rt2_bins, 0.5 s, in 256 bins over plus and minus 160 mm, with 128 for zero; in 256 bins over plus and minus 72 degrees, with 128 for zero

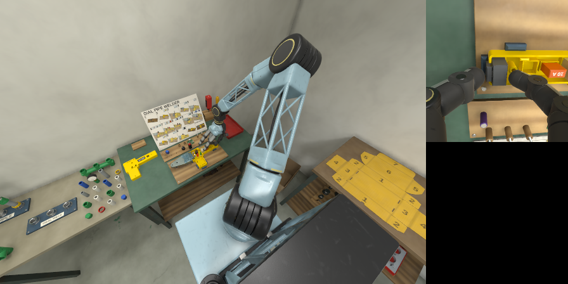R 584 -202 53, -2 11 -99, -3 99 11, 29, tips 0 -27 176, 30 115 165, 0 25 178, -30 117 163. Base. Camera 7 164 876, 55 -32 -77, -51 -86 0

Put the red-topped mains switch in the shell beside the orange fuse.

0 145 165 152 127 127 90 201 128 126 128 128 132 125 128 129 128 128 130 126 128 128 128
